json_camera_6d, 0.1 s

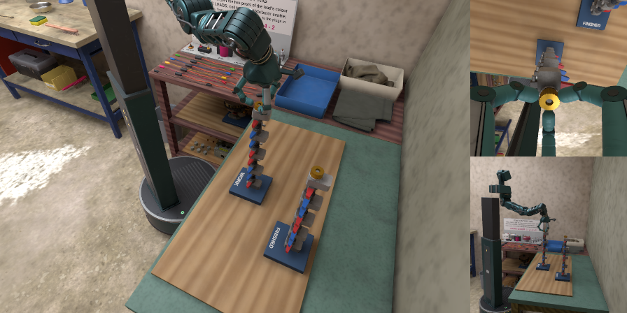R 67 -141 748, -2 68 73, -74 48 -46, 30, tips 0 -24 136, 20 12 136, -20 12 136. Base. Camera 842, 2 -68 -73
{"arm": {"position": [0.067, -0.141, 0.748], "rotation": [0.670, 0.552, -0.496, -0.742, 0.484, -0.463], "gripper": 0.030, "thumb": [0.000, -0.024, 0.136], "index": [0.020, 0.012, 0.136], "middle": [-0.020, 0.012, 0.136]}, "base": [0.000, 0.000, 0.000]}

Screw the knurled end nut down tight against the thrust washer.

{"arm": {"position": [0.067, -0.140, 0.748], "rotation": [0.675, 0.548, -0.493, -0.737, 0.488, -0.467], "gripper": 0.030, "thumb": [0.000, -0.024, 0.137], "index": [0.021, 0.012, 0.136], "middle": [-0.020, 0.011, 0.136]}, "base": [0.000, 0.000, 0.000]}
